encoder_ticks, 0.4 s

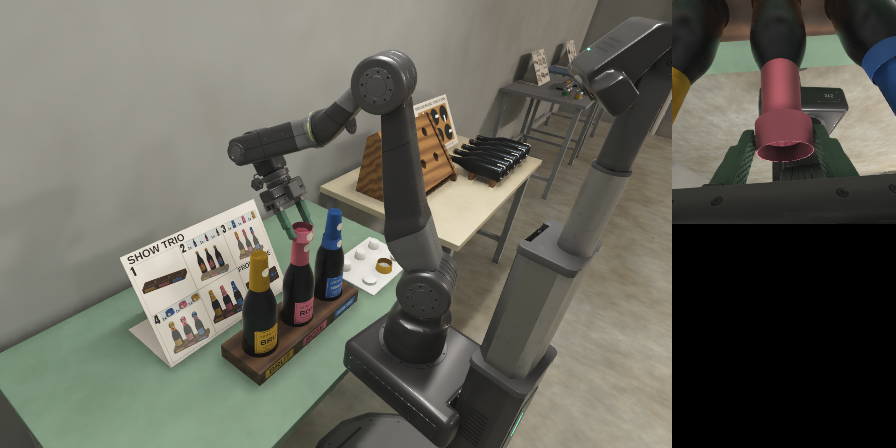R joints -22 29 87 8 99 11, 382 94 1048, -58 -10 -81, 17 -98 0, 56. Torso joints 458. Base. Camera -273 687 1609, 57 -63 -52, -70 -71 9
1794,2375,3041,2133,3179,2176,56,458,0,0,2048

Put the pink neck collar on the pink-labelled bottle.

1793,2430,3082,2130,3079,2165,46,458,0,0,2048
